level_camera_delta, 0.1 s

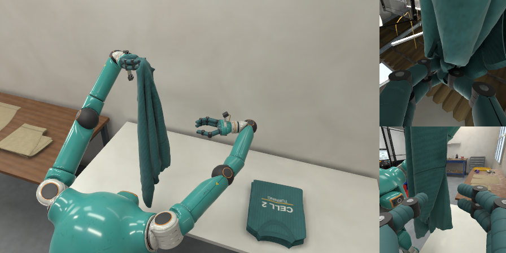R 60 835 1114, -100 -1 -6, -6 -2 100, 40, tips 0 -29 146, 12 28 147, -12 28 147. L -182 493 1058, 54 -27 -80, 83 0 56, 0, tips 0 5 147, 12 -6 147, -12 -5 148. Base. Camera 1319, 1 60 80, 100 -2 0

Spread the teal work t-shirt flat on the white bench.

R500500500500500500501t500500500i500501500m500500500 L500500499500501499500t500481490i500514493m500516493 B500500500
